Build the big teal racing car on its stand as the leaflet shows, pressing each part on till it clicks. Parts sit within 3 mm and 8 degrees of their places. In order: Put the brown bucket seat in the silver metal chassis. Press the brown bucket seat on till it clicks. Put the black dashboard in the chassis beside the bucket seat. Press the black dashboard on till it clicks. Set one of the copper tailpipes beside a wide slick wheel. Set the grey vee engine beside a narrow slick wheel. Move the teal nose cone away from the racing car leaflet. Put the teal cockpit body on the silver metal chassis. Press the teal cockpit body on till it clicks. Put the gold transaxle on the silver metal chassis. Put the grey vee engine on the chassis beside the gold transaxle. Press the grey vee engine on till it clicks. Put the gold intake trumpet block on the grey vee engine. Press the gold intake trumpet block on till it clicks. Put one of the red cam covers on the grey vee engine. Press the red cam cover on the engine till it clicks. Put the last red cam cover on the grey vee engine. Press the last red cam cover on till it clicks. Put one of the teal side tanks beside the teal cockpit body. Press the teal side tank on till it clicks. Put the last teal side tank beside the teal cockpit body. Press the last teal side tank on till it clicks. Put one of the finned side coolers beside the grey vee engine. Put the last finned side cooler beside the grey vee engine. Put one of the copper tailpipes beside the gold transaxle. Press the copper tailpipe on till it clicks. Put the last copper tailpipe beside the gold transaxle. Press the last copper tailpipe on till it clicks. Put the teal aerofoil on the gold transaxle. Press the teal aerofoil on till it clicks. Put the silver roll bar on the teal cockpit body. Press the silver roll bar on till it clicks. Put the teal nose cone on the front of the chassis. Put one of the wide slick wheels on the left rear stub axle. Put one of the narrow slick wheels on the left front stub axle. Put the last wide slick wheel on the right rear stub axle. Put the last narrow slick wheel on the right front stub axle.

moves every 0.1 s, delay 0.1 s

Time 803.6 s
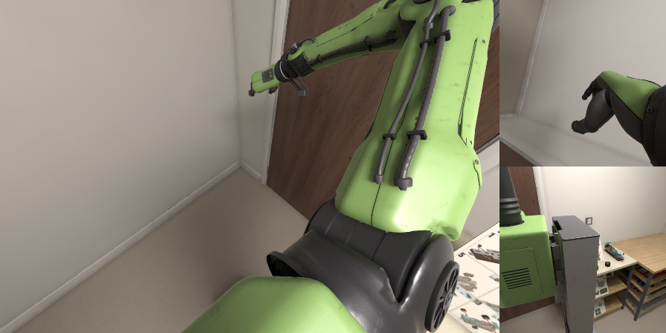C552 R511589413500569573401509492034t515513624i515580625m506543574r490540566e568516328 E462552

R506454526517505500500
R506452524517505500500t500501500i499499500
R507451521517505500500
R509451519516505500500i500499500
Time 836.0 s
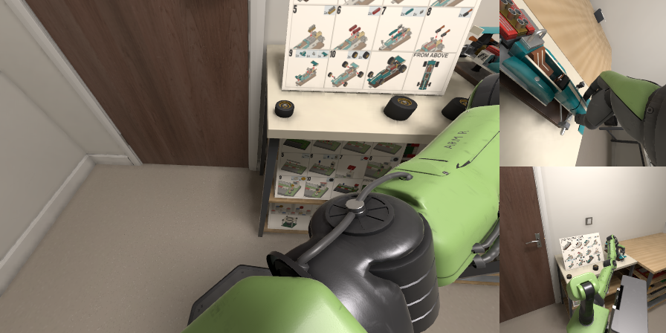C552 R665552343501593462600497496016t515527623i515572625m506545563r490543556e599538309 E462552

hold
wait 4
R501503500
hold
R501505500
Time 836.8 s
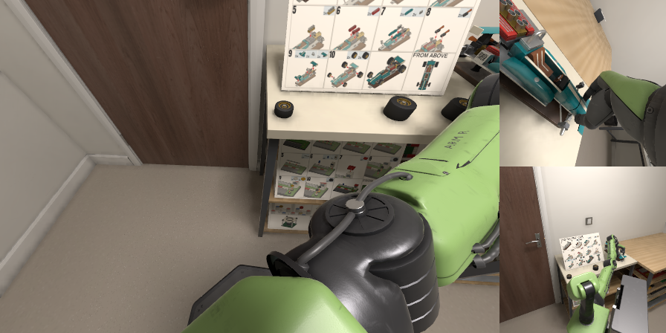C552 R665552343501593462600498496016t515527624i515571625m506545563r490543556e599538309 E462552

R501506500
R501508500
R502510500
R502511500
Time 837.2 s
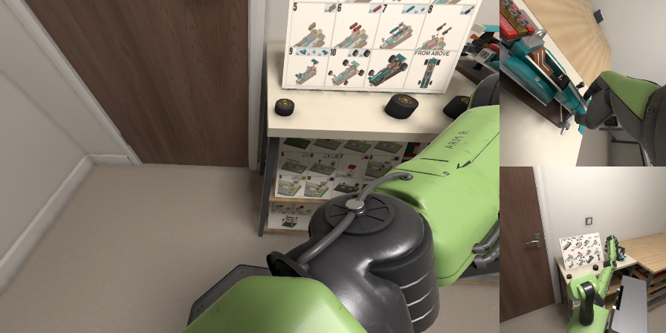C552 R665551343502593463600497496016t514528623i515572625m506545563r490543556e600538309 E462552

R502512500
R502501500500500500500e500499500
Re500497500
hold
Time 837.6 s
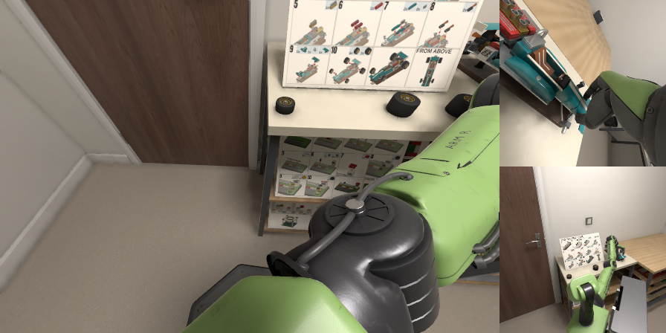C552 R664550343502593463600496496016t514528623i515572625m506545563r490543556e599537308 E462552

hold
R502503500
R501501500
hold
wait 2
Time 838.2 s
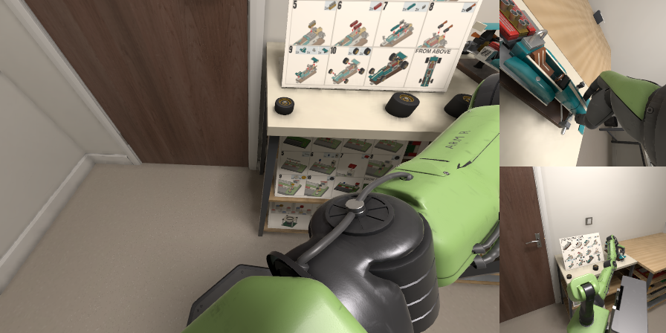C552 R664550343502593463600496496016t514528623i515572625m506545563r490543556e599537308 E462552

R500500500
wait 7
Rt505536484i507458482
Rt502518495i503478495
Rt500499500i500500501
Rt500499500i500502500
R500500500t500497500i500502500
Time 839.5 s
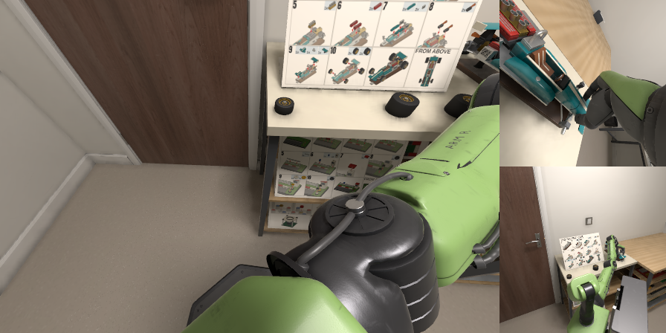C552 R664550343502593463600496496018t514527624i515574626m506545563r490543556e599537308 E462552

Rt500497500i500503500
Rt500492500i500504500m500499503r500499503
Rm500500506r500499505
Rt501495501i500500499m500500506r500499505
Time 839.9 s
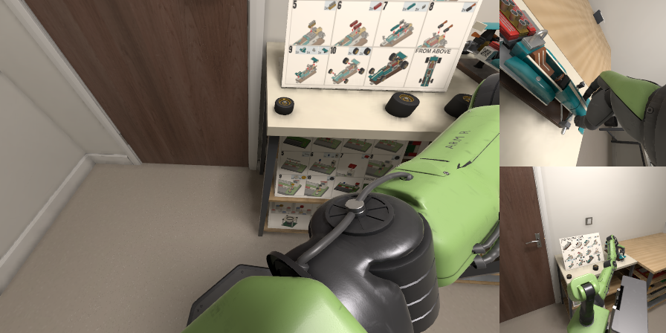C552 R664550343502593463600497496025t514521624i515578626m506544565r490543557e599537308 E462552

Ri500497500m500500506r500499505
Rm500499505r500499505
Rm500499504r500498504
Rr500499503
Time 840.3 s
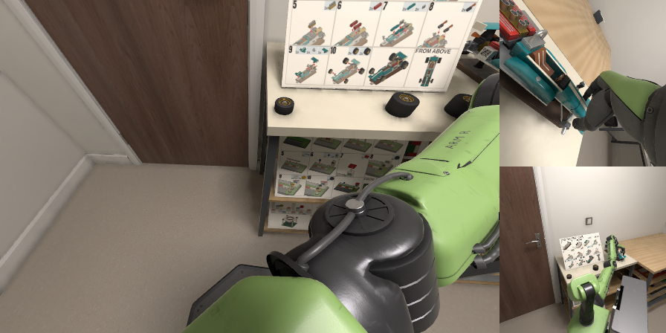C552 R664550343502593463600496496027t515518624i515576626m506543572r490541564e599537308 E462552

hold
hold
hold
R500500499
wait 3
R500499500
R500496500e500496500
R500491500e500491500
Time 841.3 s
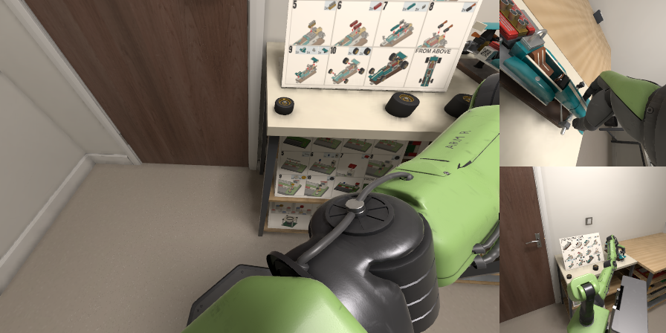C552 R664550343502593463600497496027t515518624i515576626m506543574r490540566e599537308 E462552

R500486499e500486500
R500482499e500482500
R500478500e500480500
R499474500e500477500
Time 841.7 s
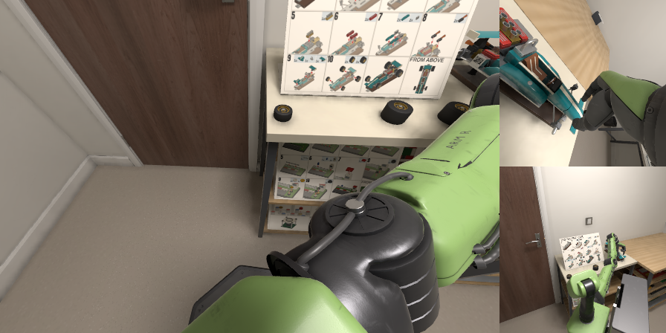C552 R664550343502593463600497496027t515518624i515576626m506543574r490540566e599537308 E462552

R499471500e501476499
R500473500e501476499
R501475501e500477500
R501477501e500477500
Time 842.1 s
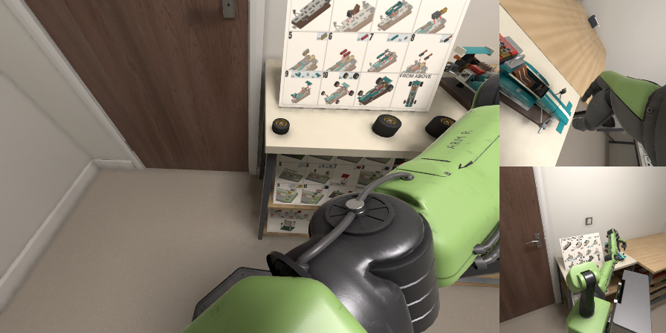C552 R664549343502593463600496497027t515518624i515576626m506543574r490540566e599537308 E462552

R500477501e500477500
R500475500e500477500
R500475500e500477500
R500475500e500477500
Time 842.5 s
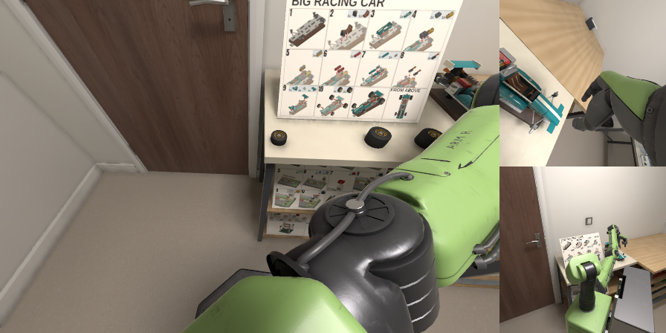C552 R664549343502593463600496497027t515518624i515576626m506543574r490540566e599537308 E462552

R500476501e500477500
R500476501e500477500
R501476501e500477500
R501476500e500477500
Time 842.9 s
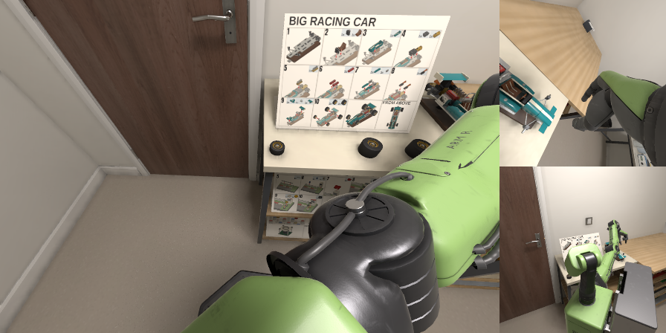C552 R664549343502593463600496497027t515518624i515576626m506543574r490540566e599537308 E462552

R500476500e500477500
R500476500e500477500
R500475501e500477500
R500476501e500477500
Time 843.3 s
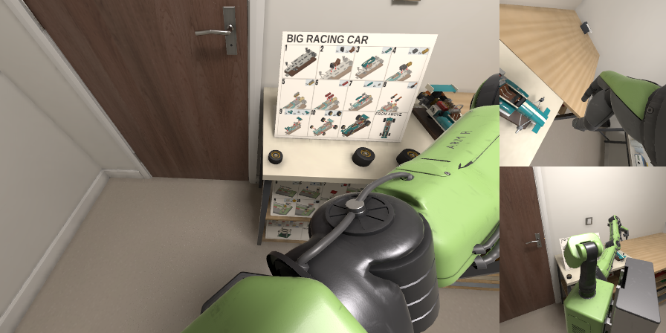C552 R664549343502593463600496497027t515518624i515576626m506543574r490540566e599537308 E462552

R500476500e500477500
R500475500e500477500
R500474500e500477499
R500476500e500477500
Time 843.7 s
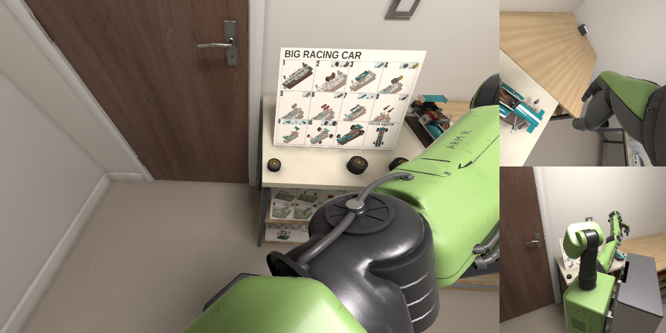C552 R664549343502593463600496497027t515518624i515576626m506543574r490540566e599537308 E462552

R500476500e500477500
R500478501e500477500
R500480501e500478501
R500485500e499482501
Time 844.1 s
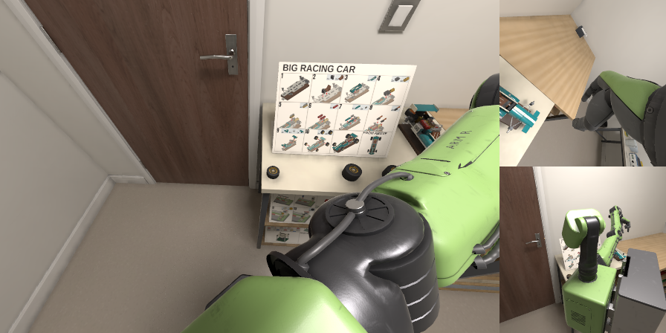C552 R664550343502593463600496496027t515518624i515576626m506543574r490540566e599537308 E462552

R500489500e500488500
R500494500e500494500
hold
hold
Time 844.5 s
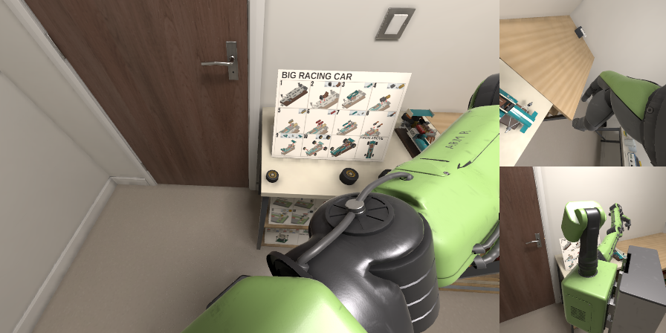C552 R664550343502593463600497496027t515518624i515576626m506543574r490540566e599537308 E462552

B500500499
B499500493
B498500482
B496500469
R502500497 B494500456
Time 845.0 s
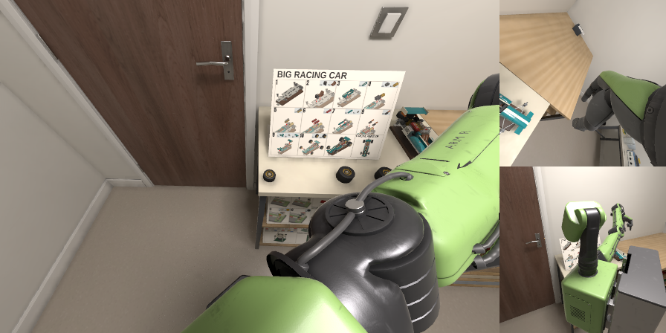C552 R664550343502593462600496496027t515518624i515576626m506543574r490540566e599537308 E462552

B493500445
R501499497 B492500436
R500499498 B491501429
B490501424
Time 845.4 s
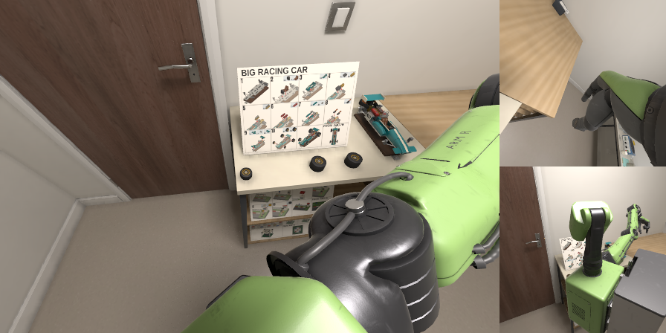C552 R665550342502593462600497496027t515518624i515576626m506543574r490540566e599537308 E462552

B490501422
R500499499500500500500 B490501421
B490501423
B491501426
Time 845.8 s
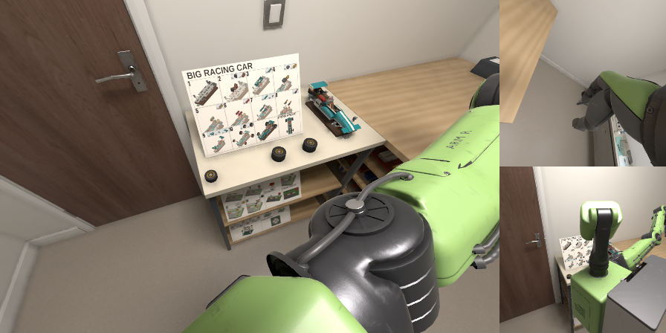C552 R665550342502593462600497496027t515518624i515576626m506543574r490540566e599537308 E462552

B492501432
B492501439
B493501450
R498500501 B495500462
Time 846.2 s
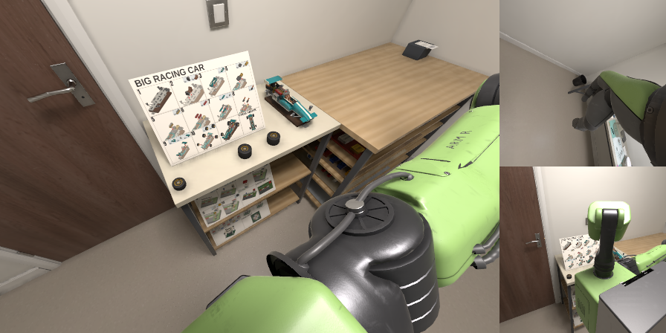C552 R665550342501593463600497496027t515518624i515576626m506543574r490540566e599537308 E462552

B497500474
B499500486
R498499502
hold
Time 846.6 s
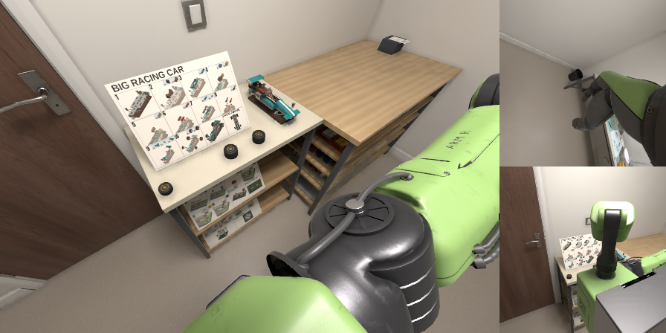C552 R664550343501593463600497496027t515518624i515576626m506543574r490540566e599537308 E462552

hold
hold
R501498506499496498500t500499500i500501500
R502496514499492495500t500490500i500510500
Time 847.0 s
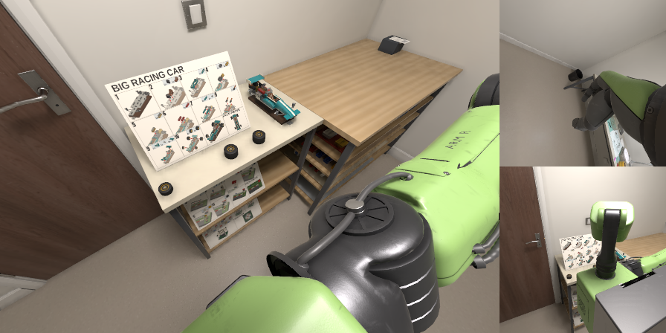C552 R664550344503593462600496498027t515518624i515576626m506543574r490540566e599538308 E462552

R502495524498488492500t500488500i500512500
R502494529497486490500
R500493532496484489500t500495500
R499493533496484489500
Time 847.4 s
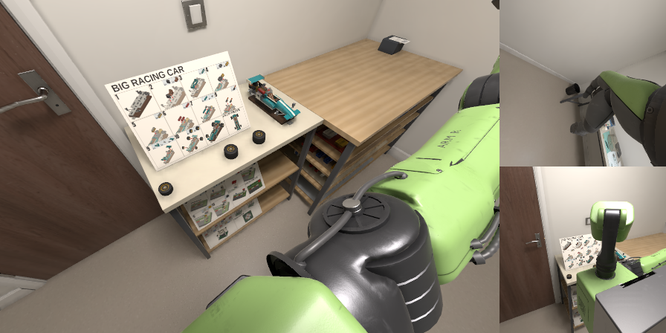C552 R666547355523589461597483518044t515506625i515588626m506543574r490540566e597539311 E462552

R498493534496484489500
R497494535497483489500
R495494535496483489500
R493495535496484489500
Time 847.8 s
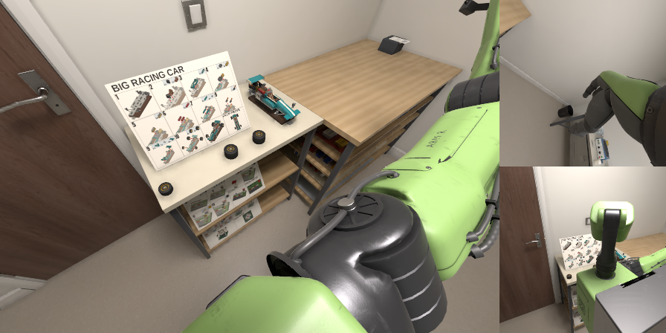C552 R665545369546582464586470541045t515505625i515588626m506543574r490540566e595542314 E462552

R491497535496484490500
R489497535496483490500
R488498535495483490500
R486499535495483490500
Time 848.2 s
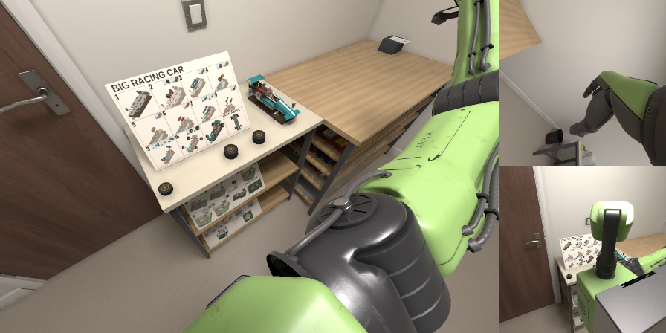C552 R662543384565571472569462562045t515505625i515588626m506543574r490540566e594545316 E462552

R484500535496484490500
R482501535496484490500
R480503534495483490500
R479503533495483490500
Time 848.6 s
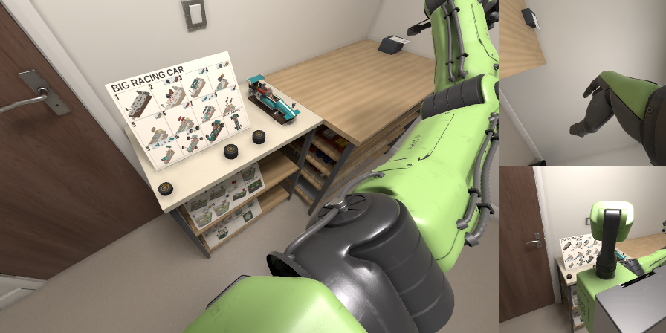C552 R655544399579559485546458578045t515505625i515588626m506543574r490540566e592549318 E462552

R477505533495483490500
R475506532496483490500
R473508531496483490500
R472509530495483490500
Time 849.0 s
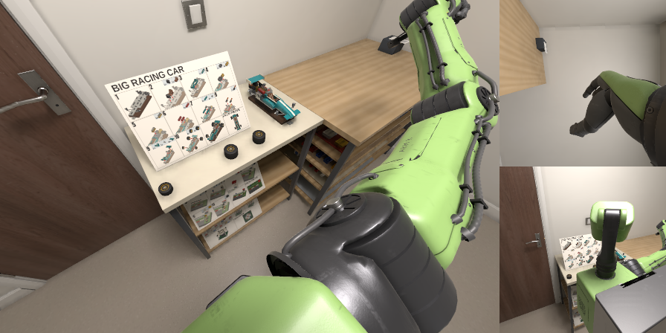C552 R645546413589546501520459589045t515505625i515588626m506543574r490540566e591552319 E462552

R470511529495483491500
R469512528496483491500
R467514527496483491500
R466515525496483491500
